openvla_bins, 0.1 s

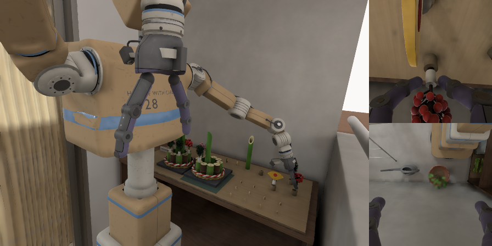R -39 20 323, -5 97 23, 59 -16 80, 126, tips 0 -74 146, 0 74 147. L 548 304 986, 32 95 3, 44 -18 88, 21, tips 0 19 146, 0 -19 146. Base. Camera 560, 5 -97 -23

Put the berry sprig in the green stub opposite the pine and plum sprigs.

128 128 128 128 128 128 255 128 128 128 128 128 128 128 128 128 128 128 128 27 128 127 128 128 129 128 128 128 128
